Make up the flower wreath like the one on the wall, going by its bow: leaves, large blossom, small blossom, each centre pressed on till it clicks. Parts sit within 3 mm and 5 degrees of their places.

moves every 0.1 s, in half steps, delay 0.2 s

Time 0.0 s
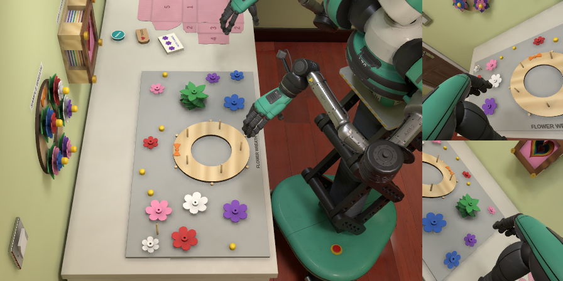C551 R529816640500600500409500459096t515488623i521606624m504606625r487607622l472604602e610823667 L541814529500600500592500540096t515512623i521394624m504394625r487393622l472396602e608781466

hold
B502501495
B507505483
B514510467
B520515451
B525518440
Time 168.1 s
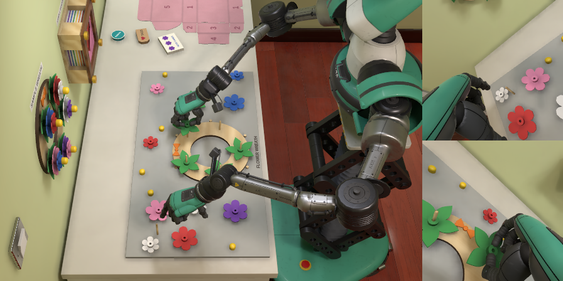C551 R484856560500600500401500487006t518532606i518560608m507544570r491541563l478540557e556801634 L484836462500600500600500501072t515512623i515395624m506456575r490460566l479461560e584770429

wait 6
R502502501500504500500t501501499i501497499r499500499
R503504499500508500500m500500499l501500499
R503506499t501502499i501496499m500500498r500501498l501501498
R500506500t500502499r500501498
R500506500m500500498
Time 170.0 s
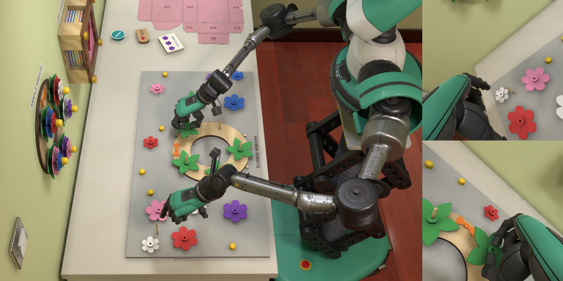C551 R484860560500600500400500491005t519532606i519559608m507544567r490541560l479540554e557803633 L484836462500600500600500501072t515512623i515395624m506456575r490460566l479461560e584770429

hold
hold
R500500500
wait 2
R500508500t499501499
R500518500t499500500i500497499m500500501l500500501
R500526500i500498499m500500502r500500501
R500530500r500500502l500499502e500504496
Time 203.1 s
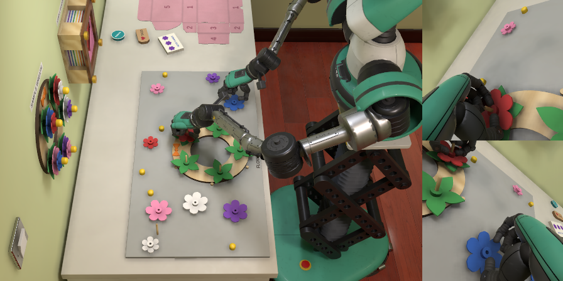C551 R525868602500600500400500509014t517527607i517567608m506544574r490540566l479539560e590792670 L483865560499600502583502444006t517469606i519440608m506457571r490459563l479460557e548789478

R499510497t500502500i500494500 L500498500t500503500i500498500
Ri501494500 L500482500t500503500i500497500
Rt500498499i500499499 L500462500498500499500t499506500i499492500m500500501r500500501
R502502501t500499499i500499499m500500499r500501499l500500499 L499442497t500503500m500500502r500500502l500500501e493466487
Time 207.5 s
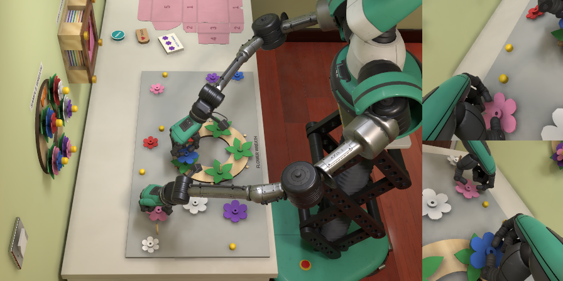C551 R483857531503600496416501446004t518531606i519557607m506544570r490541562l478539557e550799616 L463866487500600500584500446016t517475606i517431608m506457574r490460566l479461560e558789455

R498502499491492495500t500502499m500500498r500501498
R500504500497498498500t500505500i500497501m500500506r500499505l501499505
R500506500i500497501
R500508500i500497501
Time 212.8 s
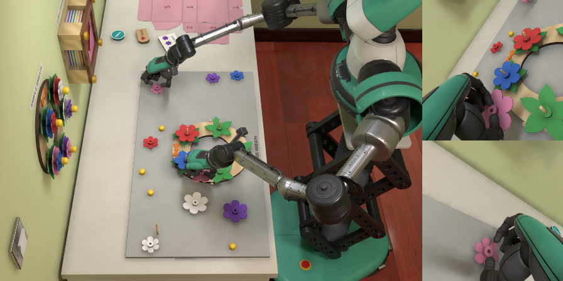C551 R455868618500600500402500519016t517526606i517568608m506544574r490540566l479539560e558798639 L500853514500600500586500448007t517470606i518440607m507457571r490460563l478460557e572781438

L543508533500498500500
L528512523
L514510512
L504504505
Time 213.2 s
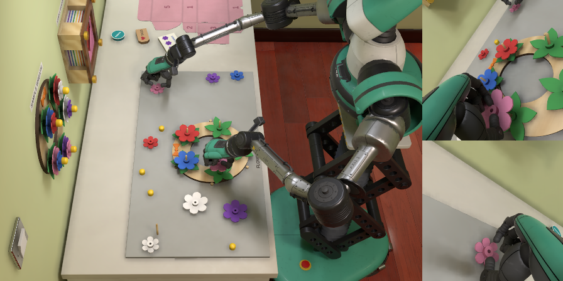C551 R455868618500600500402500519016t517526606i517568608m506544574r490540566l479539560e558798639 L510854521500600500586500449007t517470606i518440607m507457571r490460563l478460557e573783438

hold
hold
L500502500500490500500t500498500i500503499m500500499r500499499
L499502497500482500500m500500498r500499498l500500499e495502504
L501504498500486500500l500500498
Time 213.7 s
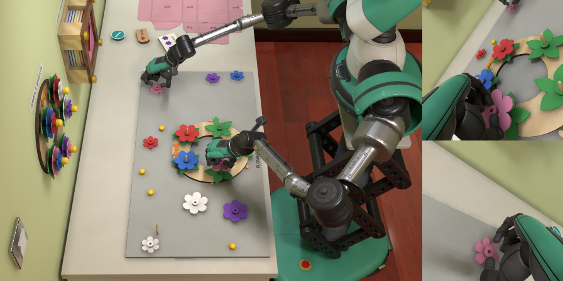C551 R455868618500600500402500519016t517526606i517568608m506544574r490540566l479539560e558798639 L511855522500600500587500450007t517470606i518440607m507457571r490460563l478460556e572784438

L500506500m500500498
L502508501t500498499r500500499
L500508500
L500508500
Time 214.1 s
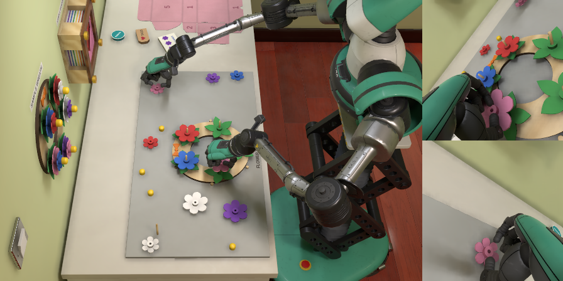C551 R455868618500600500402500519016t517526606i517568608m506544574r490540566l479539560e558798639 L511856522500600500590500457005t517469606i518441608m507457568r490459561l478460555e572784439

L500510500
hold
hold
hold
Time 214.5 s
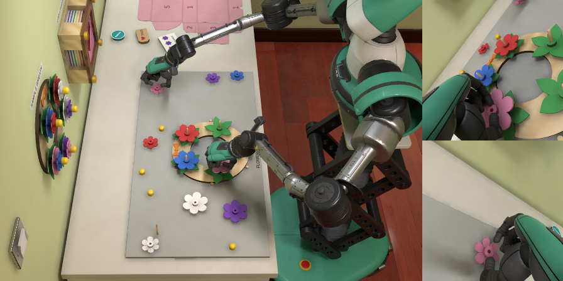C551 R455868618500600500402500519016t517526606i517568608m506544574r490540566l479539560e558798639 L511858522500600500590500457005t517468606i518441608m507457568r490459560l478460555e572785439

L500510500t500500499
L500520500
L500526500i500502499m500500501r500500501l501500501
L500526500500498500500m500500502
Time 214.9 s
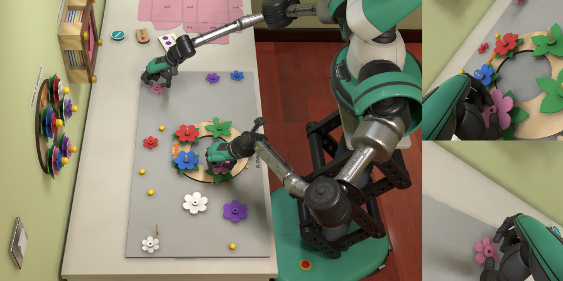C551 R455868618500600500402500519016t517526606i517568608m506544574r490540566l479539560e558798639 L510860522500600500590500457005t517468606i518441608m507457568r490459560l478460555e572786440

L500520500r500500502l501500502
L498514499m500500502
Lt500500501i500501499r500500502
Lm500500502l500500501
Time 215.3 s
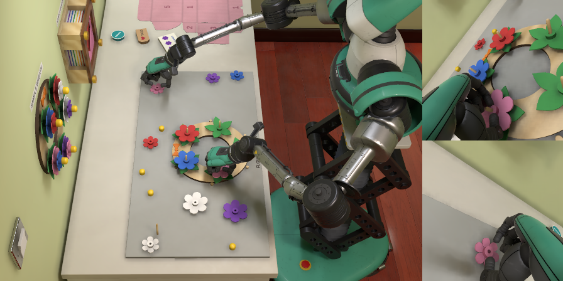C551 R455868618500600500402500519016t517526606i517568608m506544574r490540566l479539560e558798639 L510864522500600500591500458005t517469606i518441608m507457569r490459562l479460556e571788441

Li500501500
Lt500500499
Lt500500499i500501500
L499502502t500499500
Lt500500501i500499500
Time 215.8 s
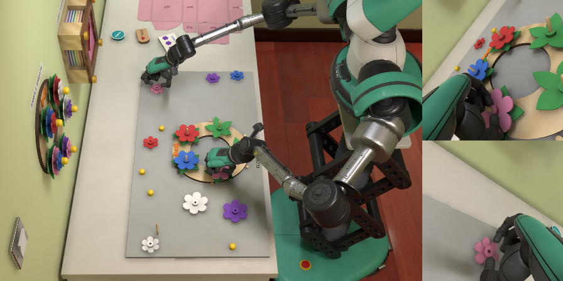C551 R455868618500600500402500519016t517526606i517568608m506544574r490540566l479539560e558798639 L510865522500600500591500458006t517470607i518440608m507457571r490459563l478460557e572788441

Lt500501501i500498500
L497498501t500503500i500497500
L497486501t500504501i500497500m500500499
L498468499t500506501i499493500m499500500
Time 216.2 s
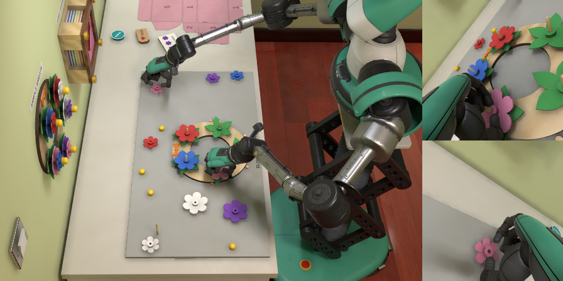C551 R455868618500600500402500519016t517526606i517568608m506544574r490540566l479539560e558798639 L510865522500600500591500458007t517470607i518439607m507457572r490459563l478460557e571789441

L502450492t500504499m500500501r500501501l500500501
L507444483501496498500t500501499m500500502r500500502
L517464457501488498500m500500502r500500502l500500502e530472471
L525494431500480500500i500499500m500500502r500500502e548478463
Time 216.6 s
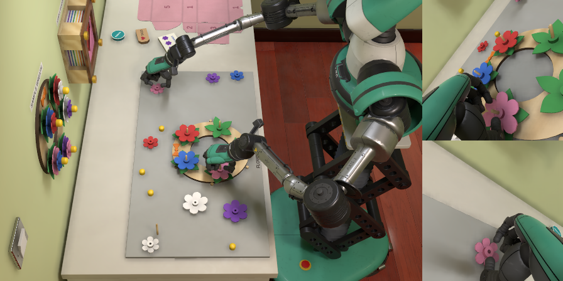C551 R455868618500600500402500519016t517526606i517568608m506544574r490540566l479539560e558798639 L510857521500600500591500458016t517476607i517433607m506457572r490459564l478460558e573785438

L527514419500476500500
L528524417500476500500l501501501
L527528419500476500500
L528530422500476500500
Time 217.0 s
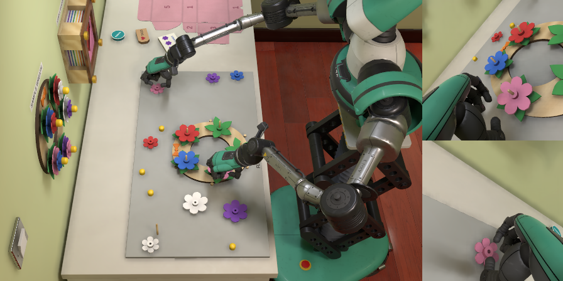C551 R455868618500600500402500519016t517526606i517568608m506544574r490540566l479539560e558798639 L515856506500600500596500472016t517475607i517432608m506457574r490460566l478460559e584781430

L525528431500478500500
L520526445500482500500
L514524459498486499500
L508520473498490499500
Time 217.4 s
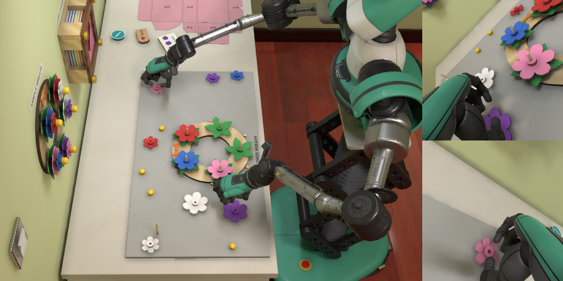C551 R455868618500600500402500519016t517526606i517568608m506544574r490540566l479539560e558798639 L520862491500600501599500488016t517475607i517431608m506457574r490460566l479461560e594779426

L505512487500494500500
L502504497
hold
hold
